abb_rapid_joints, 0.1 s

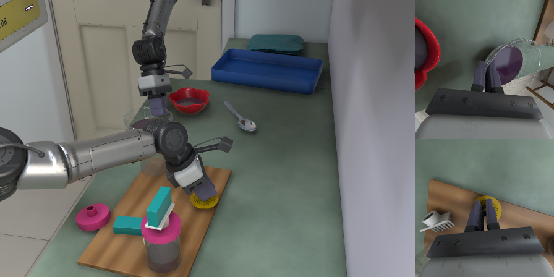R joints 48 40 -70 92 -137 57 34, 586 -197 45, 46 18 -87, 35 -94 -1, 10. L joints 80 43 -124 123 39 -41 -90, 388 130 55, 22 -36 -91, -25 -92 31, 7. Torso joints 392. Base. Camera 745 -1005 690, -16 84 -53, 98 18 -1
T_ROB_R: MoveAbsJ [47.9,39.7,-69.5,92.2,-137.4,57.3,33.9], vmax, fine, tool0;
T_ROB_R: g_MoveTo 9.6;
T_ROB_L: MoveAbsJ [79.6,43.1,-123.6,122.6,39.5,-41.5,-90.2], vmax, fine, tool0;
T_ROB_L: g_MoveTo 7.1;
Set_torso [391.7];
Set_base [0.0,0.0,0.0];

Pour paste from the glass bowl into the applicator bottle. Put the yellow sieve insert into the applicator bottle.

T_ROB_R: MoveAbsJ [50.7,42.6,-70.4,97.2,-134.2,58.8,32.5], vmax, fine, tool0;
T_ROB_R: g_MoveTo 0.0;
T_ROB_L: MoveAbsJ [82.7,43.1,-121.9,125.9,42.2,-45.8,-87.5], vmax, fine, tool0;
T_ROB_L: g_MoveTo 0.2;
Set_base [0.2,0.0,0.0];
